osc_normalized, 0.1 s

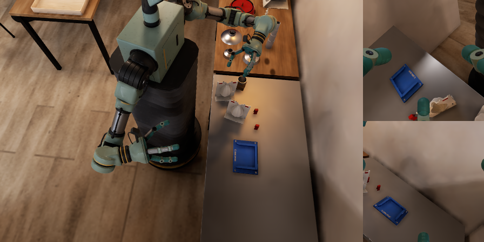R 292 -402 492, 76 64 -7, 64 -77 -4, 142, tips 0 -82 147, 71 41 147, -71 41 147. L 408 102 378, -15 -88 -46, -99 13 7, 91, tips 0 59 147, 44 -26 147, -44 -26 147. Base. Camera 472 -659 1290, -21 39 -90, 91 41 -3

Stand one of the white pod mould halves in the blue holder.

[0.000, 0.000, 0.000, 0.000, 0.000, 0.000, -1.00, 0.000, 0.000, 0.000, 0.000, 0.000, 0.000, 0.000, 0.000, 0.000, -0.017, 0.052, -0.086, 0.107, 0.042, -0.025, -0.03, 0.000, -0.018, 0.000, -0.022, 0.013, 0.000, 0.021, 0.013, 0.000, 0.000, 0.000, 0.000]
